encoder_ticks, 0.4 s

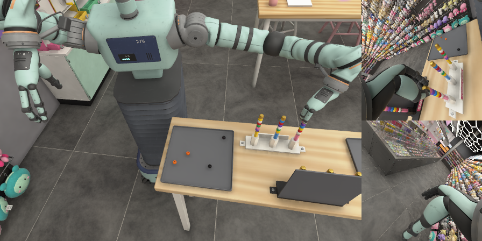R joints 138 56 -89 88 -112 99 -149, 528 -84 1250, 0 0 -100, 100 0 0, 81, tips 13 -10 103, 18 89 104, 3 90 105. L joints 9 77 29 71 142 -119 -22, 395 591 988, 0 0 -100, -68 74 0, 6, tips 13 -30 104, 20 -49 105, 5 -49 105. Torso joints 216. Base. Camera 866 249 1592, -62 -9 -78, -3 100 -9
3619,2688,1032,3052,775,3169,355,81,13,-10,103,18,89,104,3,90,105,2155,2925,2374,2858,3664,693,1796,6,13,-30,104,20,-49,105,5,-49,105,216,0,0,2048

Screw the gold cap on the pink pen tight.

3620,2690,1033,3054,776,3170,356,81,13,-10,103,18,89,104,3,90,105,2021,2887,2491,3018,3466,882,2006,9,13,-28,104,20,-50,105,5,-50,105,216,0,0,2048
